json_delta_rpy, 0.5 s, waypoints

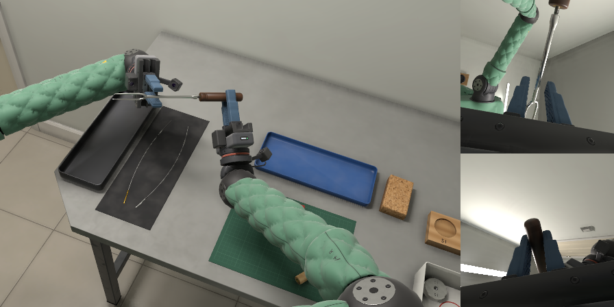R 835 -465 251, 82 29 49, 37 36 -85, 18. L 770 -319 282, -79 -46 40, 44 2 90, 24. Camera 55 -527 1018, 63 3 -78, 16 -98 9

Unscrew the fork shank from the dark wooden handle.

{"right": {"position": {"x": 0.4, "y": -0.4, "z": -0.1}, "rotation": {"roll": 0.1, "pitch": 0.1, "yaw": 0.0}, "grip": 0.00}, "left": {"position": {"x": -2.1, "y": 0.3, "z": 3.7}, "rotation": {"roll": 25.8, "pitch": -37.0, "yaw": -17.7}}}
